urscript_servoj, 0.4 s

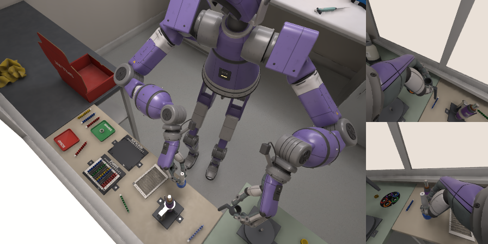R joints 64 33 -65 119 15 -68 106, 495 26 969, 19 63 -76, 96 -28 1, 6, tips 15 32 124, 15 61 125, 7 45 62, -10 43 55. L joints 50 55 -21 122 41 -71 87, 540 224 1079, 36 -55 -75, -84 -54 -1, 21, tips 15 -29 125, 21 -65 125, 4 -65 125, -12 -60 122. Torso joints 477. Base. Camera 751 128 1737, -51 -22 -83, -45 89 4
servoj([1.1176, 0.5815, -1.1372, 2.0716, 0.2577, -1.1786, 1.8582]) # right
rq_move(239) # right
set_thumb([0.015, 0.032, 0.124]) # right
set_index([0.015, 0.061, 0.125]) # right
set_middle([0.007, 0.045, 0.062]) # right
set_ring([-0.010, 0.043, 0.055]) # right
servoj([0.8677, 0.9614, -0.3620, 2.1279, 0.7203, -1.2313, 1.5257]) # left
rq_move(200) # left
set_thumb([0.015, -0.029, 0.125]) # left
set_index([0.021, -0.065, 0.125]) # left
set_middle([0.004, -0.065, 0.125]) # left
set_ring([-0.012, -0.060, 0.122]) # left
set_torso([0.477])
set_base([0.000, 0.000, 0.0000])

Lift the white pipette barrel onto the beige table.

servoj([0.9933, 0.5929, -1.2000, 1.9121, 0.1443, -0.9084, 1.8305]) # right
rq_move(255) # right
set_thumb([0.016, 0.039, 0.122]) # right
set_index([0.016, 0.054, 0.123]) # right
servoj([0.8669, 0.9612, -0.3623, 2.1273, 0.7200, -1.2309, 1.5256]) # left
rq_move(240) # left
set_thumb([0.017, -0.038, 0.122]) # left
set_index([0.020, -0.059, 0.123]) # left
set_middle([0.004, -0.063, 0.125]) # left
